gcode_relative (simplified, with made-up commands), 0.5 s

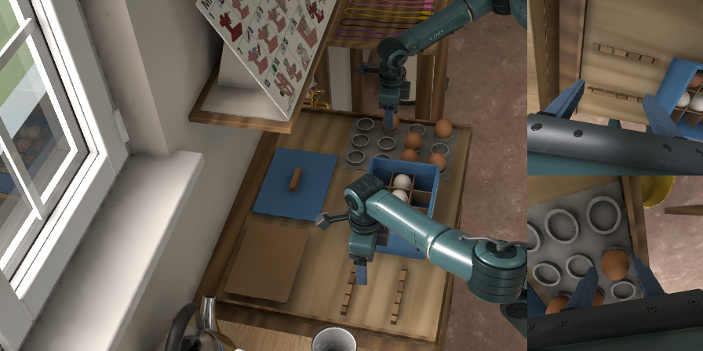R 479 -384 60, 0 -1 -100, -20 -98 1, 53. L 539 144 140, 0 0 -100, -19 -98 0, 86. Base. Camera 513 1111 1428, 15 -68 -72, -99 -10 -11

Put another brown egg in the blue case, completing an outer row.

T1 G91 G1 X0.1 Y-0.1 Z-0.3 A0.0 B0.0 C0.0 S37.5
